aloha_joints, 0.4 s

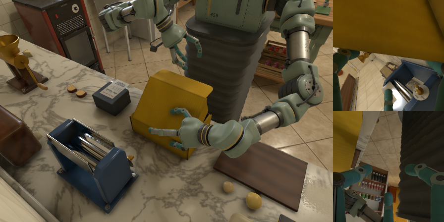R joints 68 37 -59 132 -110 97 59, 321 -36 217, -20 54 -82, -98 -10 17, 66, tips 0 -41 146, 35 21 146, -36 21 147. L joints 60 26 -58 62 -85 80 76, 595 39 124, -4 -89 -46, 11 46 -88, 110, tips 0 63 147, 55 -32 147, -54 -31 146. Torso joints 456. Base. Camera 948 294 662, -57 -40 -72, -56 83 -3
[1.046, 0.462, -1.020, 1.090, -1.481, 1.405, 1.319, 0.77, 0.000, 0.063, 0.147, 0.055, -0.032, 0.147, -0.054, -0.031, 0.146, 1.183, 0.653, -1.034, 2.304, -1.919, 1.687, 1.025, 0.46, 0.000, -0.041, 0.146, 0.035, 0.021, 0.146, -0.036, 0.021, 0.147, 0.456, 0.000, 0.000, 0.000]

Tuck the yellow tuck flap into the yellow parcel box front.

[1.046, 0.464, -1.023, 1.092, -1.485, 1.405, 1.313, 0.78, 0.000, 0.063, 0.147, 0.057, -0.027, 0.146, -0.055, -0.032, 0.146, 1.190, 0.425, -1.151, 2.206, -2.061, 1.666, 1.117, 0.46, 0.000, -0.041, 0.146, 0.035, 0.021, 0.146, -0.036, 0.020, 0.147, 0.456, 0.000, 0.000, 0.000]
